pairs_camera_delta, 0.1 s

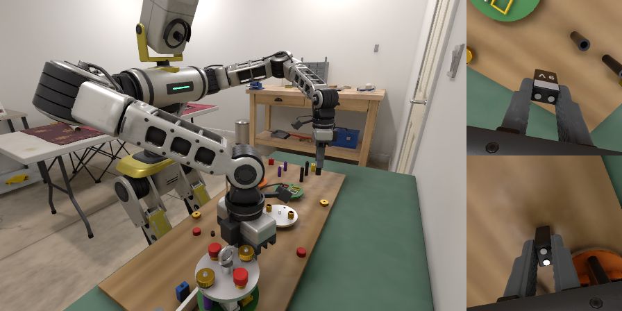R 24 211 471, 3 93 36, 63 27 -73, 16. L 288 23 802, 4 94 35, 21 -35 91, 25. Base. Camera 424, -2 -93 -36

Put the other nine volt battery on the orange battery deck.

R: position x=+0 y=+0 z=+0 grip=-16 | L: position x=-49 y=-10 z=-2 rotation rx=-1.2 ry=+4.8 rz=+0.2 grip=-25 | base forward=+0 left=+0 turn_left=+0.0
